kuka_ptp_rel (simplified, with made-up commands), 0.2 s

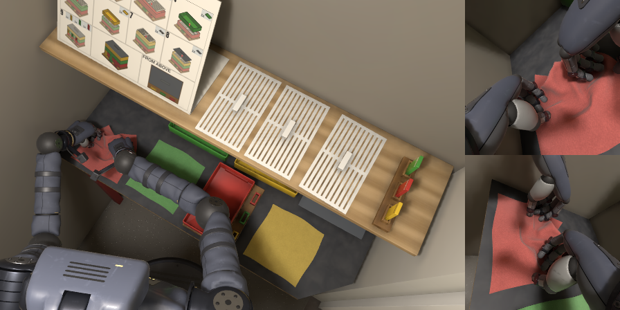R joints 52 -10 -82 60 28 -53 39, 521 205 735, -1 -1 -100, 78 62 -1, 19, tips 14 25 124, 21 69 125, 4 51 125, -13 48 122, -28 51 109. L joints 15 16 9 87 32 -72 -32, 563 320 735, 1 0 -100, -93 37 0, 9, tips 15 -39 124, 21 -71 126, 4 -55 126, -13 -48 122, -28 -49 110. Torso joints 674. Base. Camera 86 -214 2115, 35 3 -94, 15 -99 3

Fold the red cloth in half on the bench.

R: PTP_REL {A1 0.00, A2 0.05, A3 0.02, A4 0.02, A5 0.04, A6 0.04, A7 -0.03}
R: GRIP(13.1)
R: SET_thumb({thumb_x 0.5, thumb_y 4.7, thumb_z -0.5})
R: SET_index({index_x 0.0, index_y -1.5, index_z -0.1})
R: SET_ring({ring_x -0.1, ring_y 4.1, ring_z -0.4})
R: SET_little({little_x 0.2, little_y 3.1, little_z 0.1})
L: PTP_REL {A1 0.03, A2 -0.02, A3 -0.04, A4 -0.01, A5 -0.06, A6 0.00, A7 0.03}
L: GRIP(5.0)
L: SET_thumb({thumb_x 0.1, thumb_y -1.7, thumb_z 0.1})
